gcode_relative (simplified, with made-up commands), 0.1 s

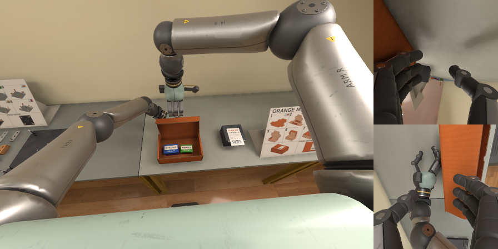R 565 10 296, 10 0 -99, -99 3 -10, 55, tips 0 -37 145, 23 36 147, 0 36 147, -23 36 147. L 620 -24 47, -11 -75 -66, 99 -2 -14, 42, tips 0 31 145, 23 -29 146, 0 -29 146, -23 -29 147. Base. Head -5 54. Camera 130 -4 762, 58 -5 -81, -8 -100 0

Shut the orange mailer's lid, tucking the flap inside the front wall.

T1 G91 G1 X-4.0 Y-0.7 Z-5.4 A0.1 B0.0 C0.5 S55.6
T2 G91 G1 X0.0 Y0.0 Z0.0 A-0.1 B-0.2 C0.5 S42.1
